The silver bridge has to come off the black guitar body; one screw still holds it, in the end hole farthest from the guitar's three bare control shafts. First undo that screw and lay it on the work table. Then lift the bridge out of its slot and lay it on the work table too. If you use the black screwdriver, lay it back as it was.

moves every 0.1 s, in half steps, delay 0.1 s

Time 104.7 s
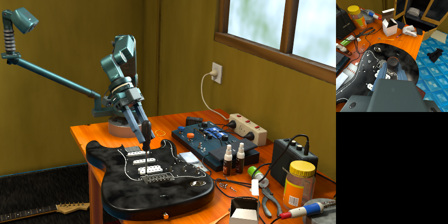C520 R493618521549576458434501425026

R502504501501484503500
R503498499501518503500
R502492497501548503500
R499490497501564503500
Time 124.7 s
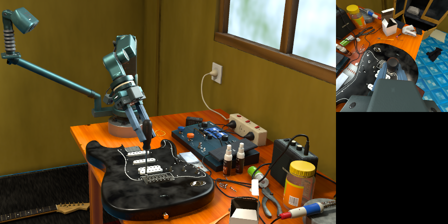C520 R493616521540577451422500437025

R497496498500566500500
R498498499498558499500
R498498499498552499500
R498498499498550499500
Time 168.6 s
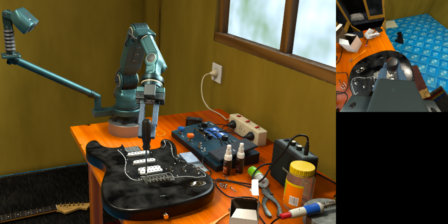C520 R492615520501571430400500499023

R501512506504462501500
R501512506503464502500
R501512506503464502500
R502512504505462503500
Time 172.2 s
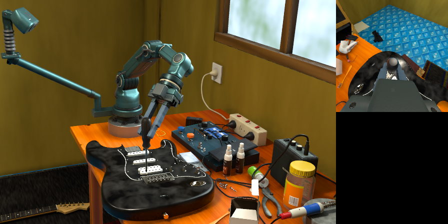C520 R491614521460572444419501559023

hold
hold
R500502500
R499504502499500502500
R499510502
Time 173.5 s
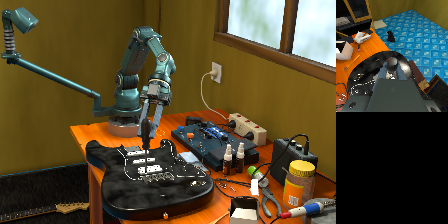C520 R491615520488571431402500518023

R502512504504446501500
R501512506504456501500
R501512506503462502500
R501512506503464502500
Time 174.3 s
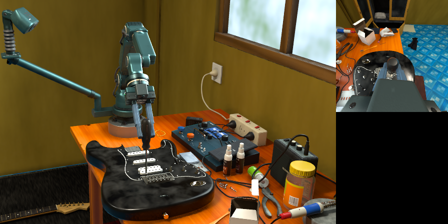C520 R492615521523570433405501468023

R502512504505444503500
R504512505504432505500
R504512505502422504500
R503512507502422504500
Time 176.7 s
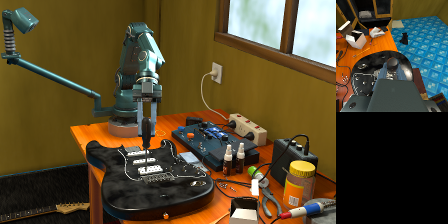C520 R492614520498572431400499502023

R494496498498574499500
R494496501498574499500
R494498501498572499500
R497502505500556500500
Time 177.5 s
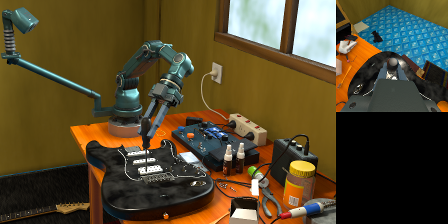C520 R490614521459572444419500559023

R500500500
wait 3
R500502500
R500510500
R502516501499498502500
R502514501499482502500
R503510502500462500500
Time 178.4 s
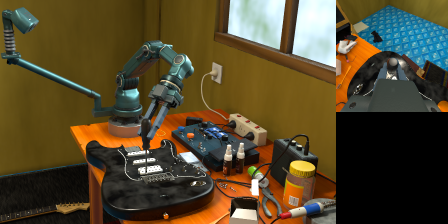C520 R491615521459571443419500558023

R503510502501440498500
R505512503503426499500
R507512504503422499500
R506512506504424501500
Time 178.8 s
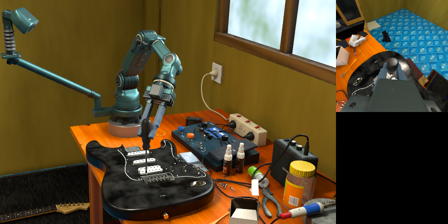C520 R491615520480571432404500529023

R504512505504432501500
R503512507504444501500
R501512506504454501500
R501512506504462501500
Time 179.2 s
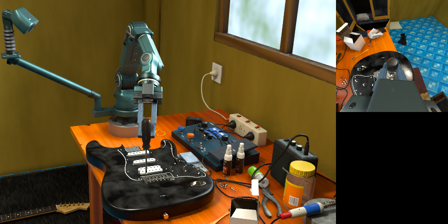C520 R492615521505570429400500493023

R501512506505464503500
R501512506505466503500
R501512506505462503500
R501512506505460503500
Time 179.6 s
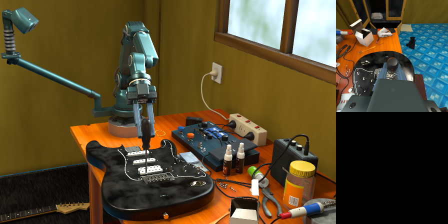C520 R492615521518570431403501476023

R501514506505452503500
R502514504505444503500
R504512505504432505500
R504512505504424505500
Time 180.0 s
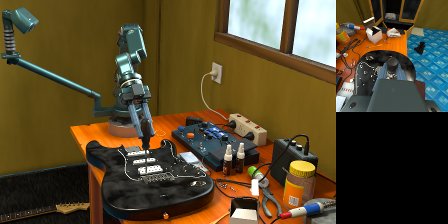C520 R492615521536570439413501450023

R504512505502422504500
R501512506502428504500
R501508506501450503500
R503504502499484504500
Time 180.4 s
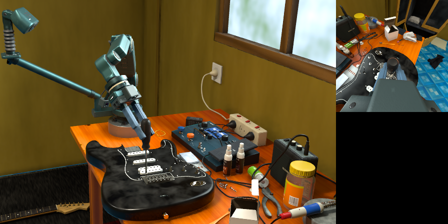C520 R493615521555571456437501422023

R504498498502518504500
R502494497502546504500
R499492497502562501500
R497492498502570501500
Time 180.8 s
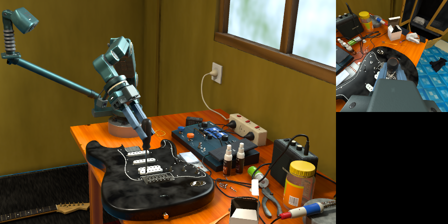C520 R493615521554572456436500423023

R494496498500568500500
R494496498500560500500
R497496498498550499500
R498496499500542500500
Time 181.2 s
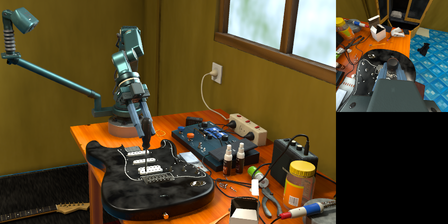C520 R492614520531572438410500455023

R498498499500538500500
R498500499500534500500
R498498499498534499500
R498498499498532499500
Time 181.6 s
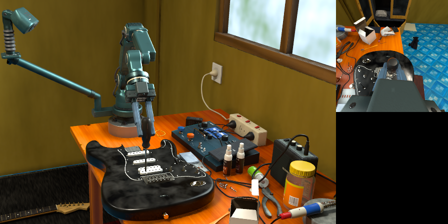C520 R492614520518572433404500473023

R500498500498534499500
R498500499498536499500
R497500501500544500500
R496500499500554500500
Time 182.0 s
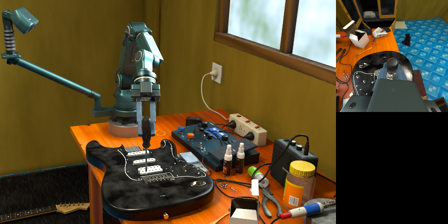C520 R492614520504572431400500495023

R496498499498564499500
R493498500498574499500
R493498500497576501500
R494498501497572501500
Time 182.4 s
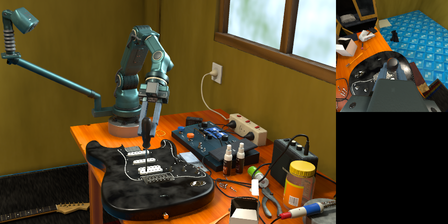C520 R491614520479572434405500530023

R498500503498558499500
R499502504500536500500
hold
R499500502500506500500
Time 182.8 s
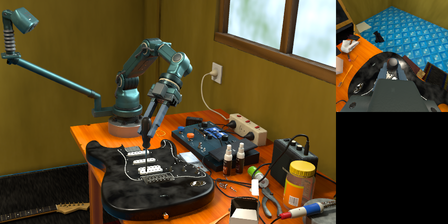C520 R491614521460572443419500558023

hold
hold
hold
R500500500
R500504500
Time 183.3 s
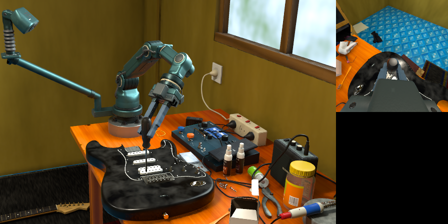C520 R490614521459572444419500559023

R500510500
R500516500500496500500
R502514501500480500500
R503510502500460500500
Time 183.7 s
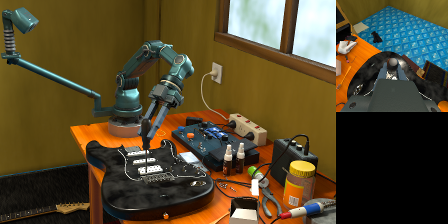C520 R490615521459571443419500558023

R506510502502440501500
R505512503503426499500
R507512504503422499500
R506512506503424499500
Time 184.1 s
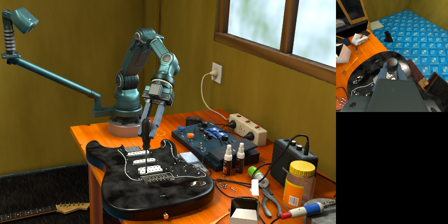C520 R491615520483571431403500524023

R504512505504434501500
R503512507504444501500
R501512506504454501500
R501512506504462501500
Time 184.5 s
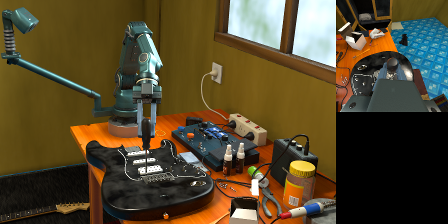C520 R492615521507570429400501490023

R501512506505464503500
R501512506505464503500
R501512506505462503500
R501512506505460503500
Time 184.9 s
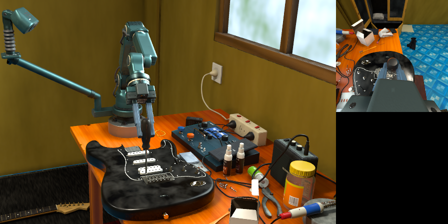C520 R492615521521570432404501471023

R501514506507452504500
R504512505504444505500
R504512505504432505500
R504512505504424505500
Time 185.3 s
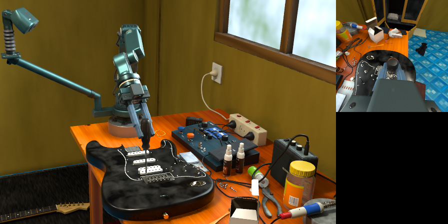C520 R492615521539570440416500446023

R503512507502422504500
R501512506502428504500
R501508506502450504500
R503504502502484504500
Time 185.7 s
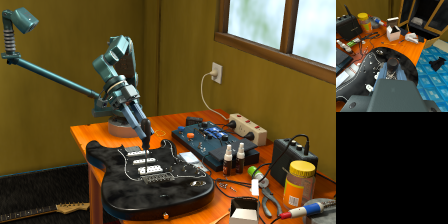C520 R493615521559570460443501418023

R504498498502518504500
R502494497502546504500
R499492497501562503500
R497492498500570500500
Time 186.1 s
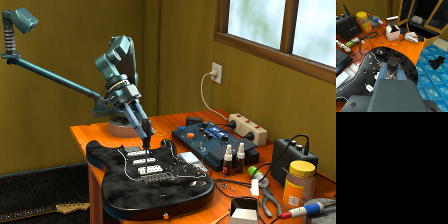C520 R493614520549572451429500429023

R494494498500568500500
R496496499500560500500
R497498498500550500500
R498498499498544499500
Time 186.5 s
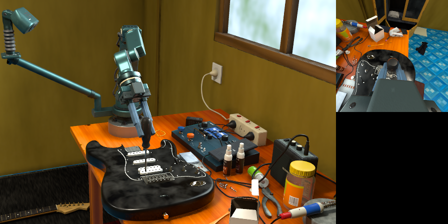C520 R492614520531572438411500455023

R498498499498538499500
R498498499498534499500
R498498499500532500500
R498500499500532500500
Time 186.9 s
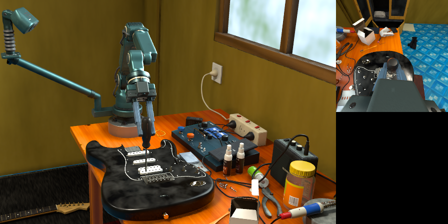C520 R492613520517572432403500476023

R497500501500534500500
R497500501498536499500
R497500501498544499500
R497500501498554499500
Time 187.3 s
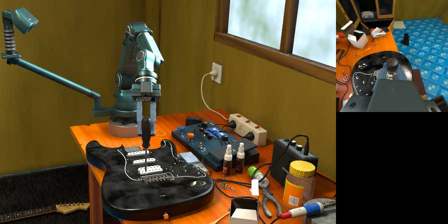C520 R492613520503572431400499494023

R496498499498566499500
R494496498498574499500
R493498500498576499500
R494498501498572499500
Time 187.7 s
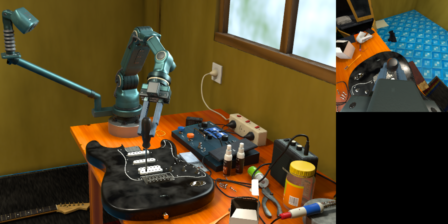C520 R491613520478572434405500531023

R497502505500558500500
R498502503500536500500
hold
hold
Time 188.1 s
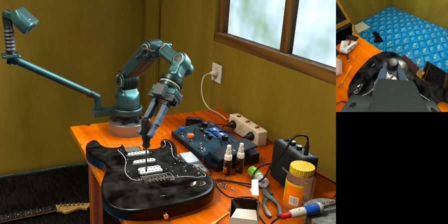C520 R490614521459572443419500558023

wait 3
R500502500
R501508503
R502514501500498500500
R502514501500480500500
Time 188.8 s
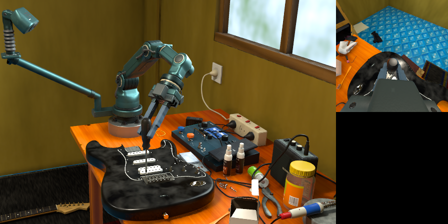C520 R490614521459571443419500559023

R503510502500460500500
R505510503501440498500
R507510504503428499500
R506510506504422501500
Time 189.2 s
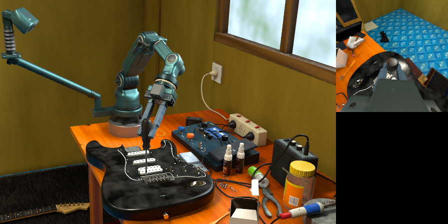C520 R491614521476570433406500535023

R506512506504424501500
R503512507504432501500
R501512506504444501500
R501512506504456501500
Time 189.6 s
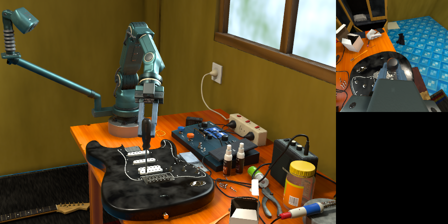C520 R492614521503570429400500496023

R501512506506462502500
R501512506506464502500
R501512506505464503500
R501512506505462503500
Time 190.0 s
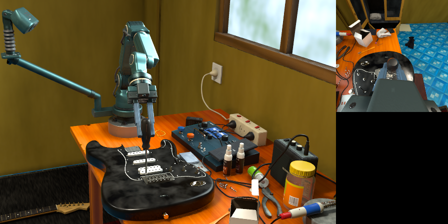C520 R492614521518570431403501476023

R501512506505460503500
R501512506507452504500
R501512506505444503500
R503512507504432505500
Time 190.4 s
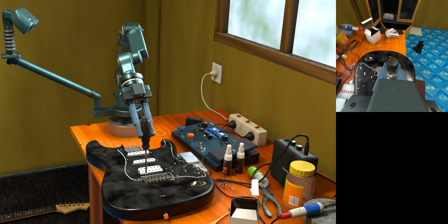C520 R492614521534570437412501453023

R503512507504424505500
R504510505504422505500
R501510506502428504500
R502508504502452504500
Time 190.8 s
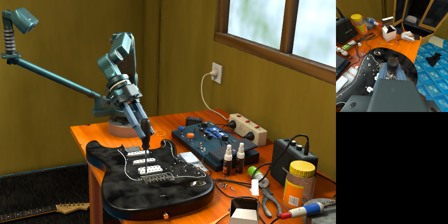C520 R493614521555571456437501422023

R503504502501484503500
R504498498502518504500
R502492497501546503500
R499490497501562503500
